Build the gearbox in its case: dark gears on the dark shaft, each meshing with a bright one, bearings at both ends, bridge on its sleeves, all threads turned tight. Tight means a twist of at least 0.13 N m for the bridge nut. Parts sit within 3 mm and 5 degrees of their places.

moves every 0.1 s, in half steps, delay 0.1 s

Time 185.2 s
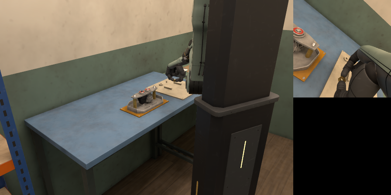C524 R540626588501600501424500565004t523539628i525571630m508554576r487551567e554592490

R409484441499460502500
R409488441499462502500
R408492440497462501500
R408492440497462501500
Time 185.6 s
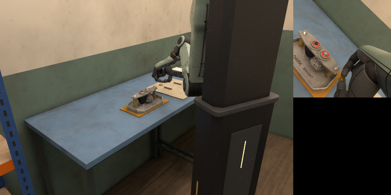C524 R520623575501600501409501541004t523539628i525571630m508554576r487551567e551592485

R408494440498462503500
R408498440498462503500
R409502438499462502500
R412506440499464502500
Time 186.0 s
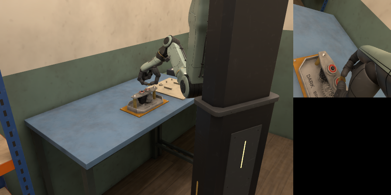C524 R500622562501600501401501514004t523539628i525571630m508554576r487551567e549592483

R420512447498466503500
R435518457498474503500
R454524471499486502500
R476522482499494502500
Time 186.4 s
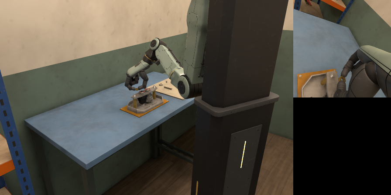C524 R484625551501600501400501492004t523539628i525571630m508554576r487551567e546592483

R491510492
hold
R500500500499500502500
hold
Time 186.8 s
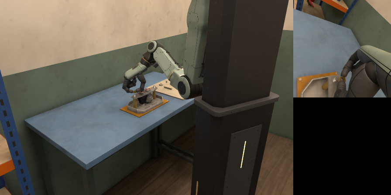C524 R482627550501600501400501490004t523539628i525571630m508554576r487551567e546593482

R499500497
R500502493
R500504488
R500504488
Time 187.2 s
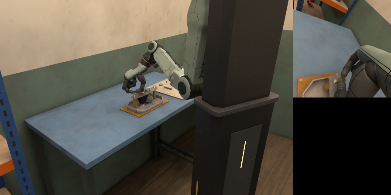C524 R482627548500600500400500490004t523539628i525571630m508554576r487551567e547593482

R501504491
R500508496
R500510500
R500508500
